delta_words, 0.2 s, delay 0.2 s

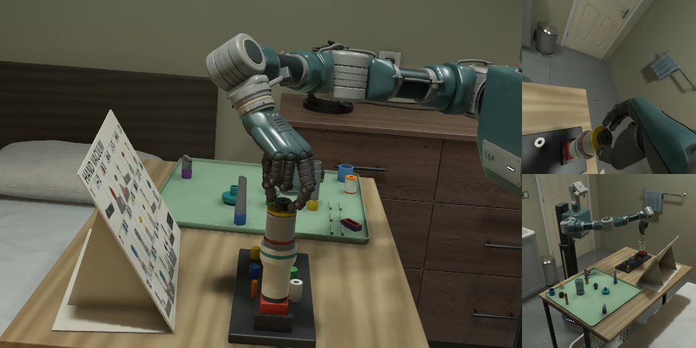R 64 379 1069, 0 100 -1, 76 0 -65, 32, tips 15 23 125, 24 71 126, 6 70 126, -10 40 66, -21 39 59. Base. Camera 615, 2 31 95, 100 -7 0

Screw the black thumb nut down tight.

R left 1 cw 1 close 25t500507500i500489500m500494500r500500500l501500499 B500500500
